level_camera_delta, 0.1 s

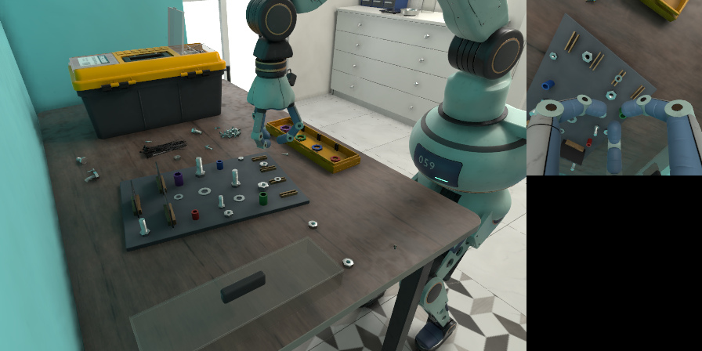R 13 337 670, 0 100 1, 51 0 -86, 22, tips 0 -19 133, 16 10 132, -16 10 132. Base. Camera 453, -1 53 85, 100 1 0

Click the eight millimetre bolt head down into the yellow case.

R499501500500500500501t500500500i500500500m500500500 B530473513
